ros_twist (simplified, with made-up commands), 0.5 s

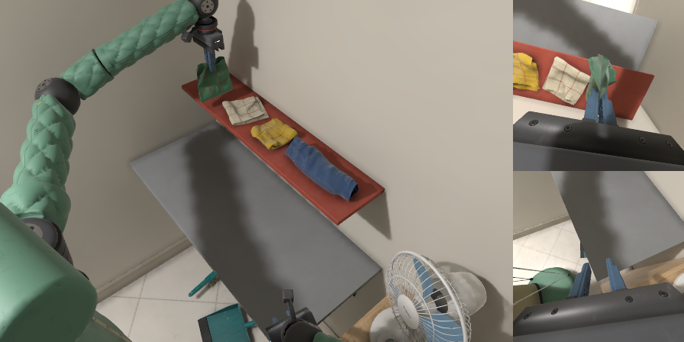R 506 -21 174, 22 57 -79, 97 -17 15, 29. L 736 688 467, 0 -5 -100, -6 100 -5, 4. Base. Camera 208 -331 1164, 39 57 -72, 82 -57 0

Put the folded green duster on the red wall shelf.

right_twist: {linear: {x: 0.000, y: 0.000, z: 0.000}, angular: {x: 0.00, y: 0.00, z: 0.00}}
right_gripper: {position: 0.029}
left_twist: {linear: {x: 0.086, y: 0.008, z: -0.019}, angular: {x: 0.00, y: 0.00, z: 0.00}}
left_gripper: {position: 0.000}
cmd_vel: {linear: {x: 0.000, y: 0.000}, angular: {z: 0.000}}
